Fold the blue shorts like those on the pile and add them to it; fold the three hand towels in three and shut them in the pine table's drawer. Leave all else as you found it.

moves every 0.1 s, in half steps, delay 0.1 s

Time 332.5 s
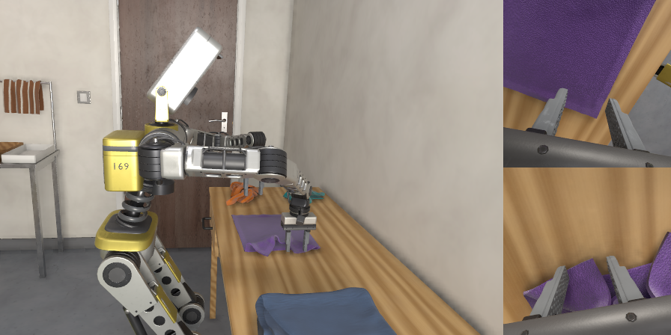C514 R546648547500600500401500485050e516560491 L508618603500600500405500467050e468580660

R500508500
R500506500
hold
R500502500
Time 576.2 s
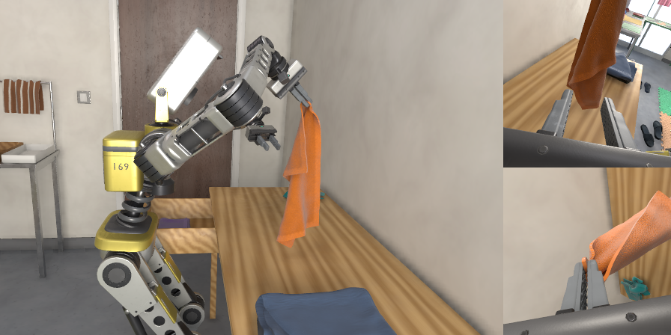C514 R545523538570567526432573495004e495518460 L524569592543537418411500454037e441565674

R506500502520524513500 L497502505500498500500
R505500503522526514500 L498500503500498500500
R505500503523526512500 L496500502500498500500
R503500502521526511500 L496500502500498500500
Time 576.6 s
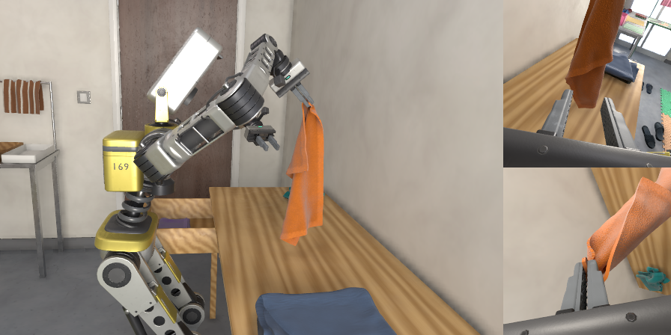C514 R547523538568569524427565519004e496517462 L524569592545537419412500452037e439565674

R505498503520526513500 L496502502500496500500
R504498505520524513500 L498502503
R505500503520524513500 L497502505500498500500
R505500503521526511500 L496500502500498500500
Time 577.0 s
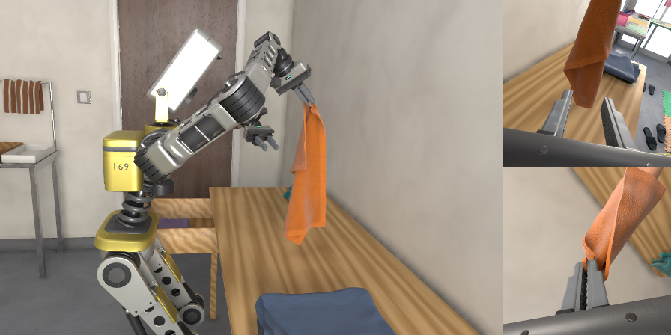C514 R547523539565572522427554542004e496517465 L523569593546537420413500450037e437564674

R505500503521526511500 L496500502500498500500
R503500502521526511500 L497500501500498500500
R504500500521526511500 L498502499500498500500
R503500502520526510500 L499502497500498500500
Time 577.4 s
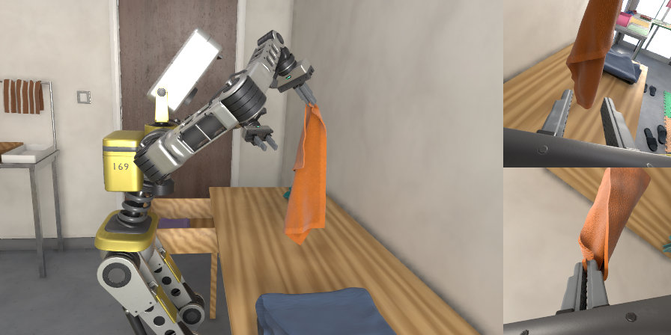C514 R549523539563575521433539563004e497516467 L522569593548537420414500449037e436564674

R503500502518526509500 L501500498
R503500502518526509500 L501500498500498500500
R504498500520526510500 L502500497
R504498500520526510500
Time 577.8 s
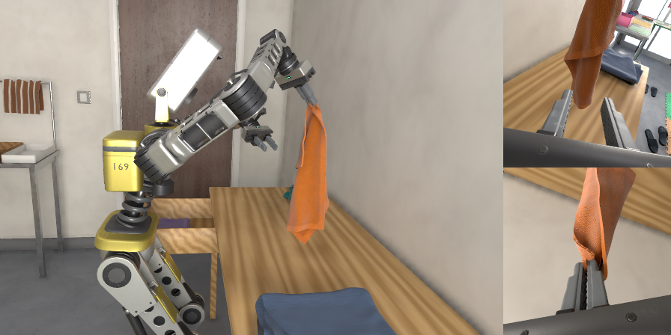C514 R549523540562576519444525579004e497516469 L522569593549537421415500448037e436564674

R503500502520526510500 L499500497500498500500
R503500502520528510500 L499502497
R502500501518528509500
R503500502518526509500 L499502497500498500500
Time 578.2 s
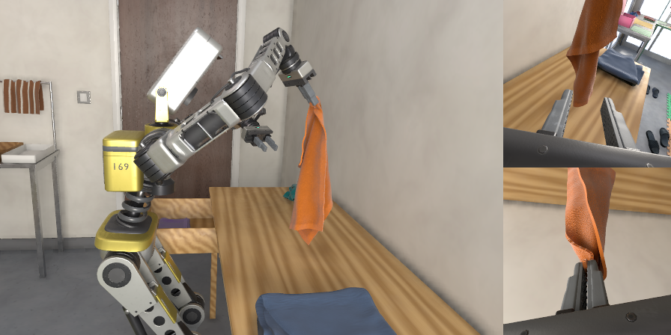C514 R550523540559578518460509591004e497515471 L522570592550537422415500447037e436564674

R503500502518524509500e497494505 L499500497
R502500501511516505500 L501500498
R500498500504506500500
hold
